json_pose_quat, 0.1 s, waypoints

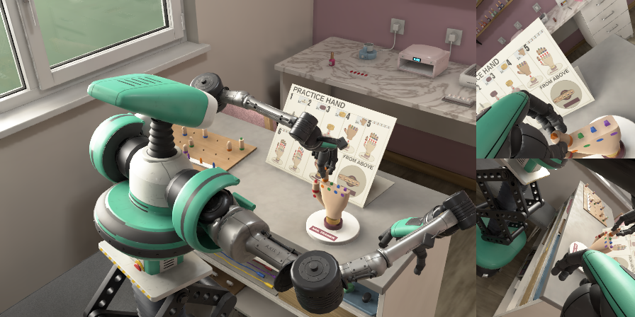R 329 -528 175, 1 0 -100, -6 100 0, 65, tips 15 7 124, 24 87 126, 7 87 125, -10 41 66, -21 39 60. L 474 -172 193, 2 2 -100, -98 -22 -3, 9, tips 15 -33 124, 25 -56 125, 6 -58 125, -10 -43 56, -22 -41 51. Base. Camera -523 -998 1037, 54 66 -52, 75 -65 -5
{"right": {"position": [0.329, -0.528, 0.175], "rotation": [0.006, -0.032, 0.999, 0.001], "gripper": 0.065, "thumb": [0.015, 0.007, 0.124], "index": [0.024, 0.087, 0.126], "middle": [0.007, 0.087, 0.125], "ring": [-0.010, 0.041, 0.066], "little": [-0.021, 0.039, 0.060]}, "left": {"position": [0.474, -0.172, 0.193], "rotation": [0.015, -0.780, 0.625, -0.003], "gripper": 0.009, "thumb": [0.015, -0.033, 0.124], "index": [0.025, -0.056, 0.125], "middle": [0.006, -0.058, 0.125], "ring": [-0.010, -0.043, 0.056], "little": [-0.022, -0.041, 0.051]}, "base": [0.000, 0.000, 0.000]}

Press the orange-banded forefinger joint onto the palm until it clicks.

{"right": {"position": [0.330, -0.529, 0.175], "rotation": [0.003, -0.036, 0.999, 0.004], "middle": [0.007, 0.088, 0.125], "ring": [-0.010, 0.041, 0.065], "little": [-0.022, 0.040, 0.058]}, "left": {"position": [0.474, -0.172, 0.188], "rotation": [0.012, -0.783, 0.622, -0.005], "gripper": 0.000, "thumb": [0.017, -0.054, 0.116], "index": [0.022, -0.046, 0.121], "middle": [0.006, -0.046, 0.119], "little": [-0.021, -0.041, 0.051]}}
